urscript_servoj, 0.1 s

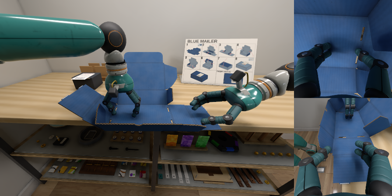R joints 41 62 -46 89 129 -56 5, 450 -174 50, 4 86 -51, 100 -3 3, 60, tips 0 -39 146, 12 38 147, -12 38 147. L joints 70 33 -61 82 70 -90 -33, 494 85 19, 0 -2 -100, 2 100 -2, 60, tips 0 39 145, 12 -38 146, -12 -38 146. Torso joints 485. Base. Head 0 30. Camera 198 0 247, 87 0 -50, 0 -100 0
servoj([0.7127, 1.0839, -0.8048, 1.5491, 2.2551, -0.9804, 0.0807]) # right
rq_move(134) # right
set_thumb([0.000, -0.039, 0.146]) # right
set_index([0.012, 0.038, 0.147]) # right
set_middle([-0.012, 0.038, 0.147]) # right
servoj([1.2226, 0.5834, -1.0654, 1.4341, 1.2199, -1.5630, -0.5679]) # left
rq_move(134) # left
set_thumb([0.000, 0.039, 0.145]) # left
set_index([0.012, -0.038, 0.146]) # left
set_middle([-0.012, -0.038, 0.146]) # left
set_torso([0.485])
set_base([0.000, 0.000, 0.0000])
set_head([-0.0017, 0.5192])

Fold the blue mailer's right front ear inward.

servoj([0.6579, 1.0974, -0.7755, 1.6188, 2.1879, -0.9754, -0.1509]) # right
servoj([1.2145, 0.5838, -1.0646, 1.4290, 1.2202, -1.5500, -0.5770]) # left
rq_move(133) # left
set_thumb([0.000, 0.039, 0.146]) # left
set_index([0.012, -0.038, 0.147]) # left
set_base([0.000, 0.000, -0.0001])
